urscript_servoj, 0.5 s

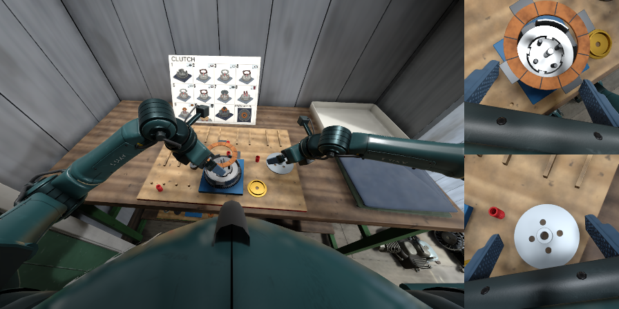R joints 77 61 -97 118 -127 48 41, 483 -189 63, 49 29 -82, 49 -87 -1, 110. L joints 48 33 -49 127 -123 97 23, 402 69 135, 28 -32 -90, -75 -66 0, 107. Torso joints 371. Base. Head 0 49. Camera 107 0 496, 66 0 -75, 0 -100 0
servoj([1.3479, 1.0577, -1.6965, 2.0571, -2.2083, 0.8348, 0.7192]) # right
rq_move(0) # right
servoj([0.8444, 0.5804, -0.8620, 2.2146, -2.1403, 1.6898, 0.3991]) # left
rq_move(6) # left
set_torso([0.371])
set_base([0.000, 0.000, 0.0000])
set_head([-0.0016, 0.8512])

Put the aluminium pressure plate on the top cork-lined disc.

servoj([1.3395, 1.0551, -1.6974, 2.0538, -2.2198, 0.8317, 0.7252]) # right
servoj([0.8261, 0.5837, -0.8741, 2.2273, -2.1545, 1.6794, 0.4024]) # left
rq_move(28) # left
set_base([0.000, 0.000, -0.0001])
set_head([-0.0004, 0.8510])
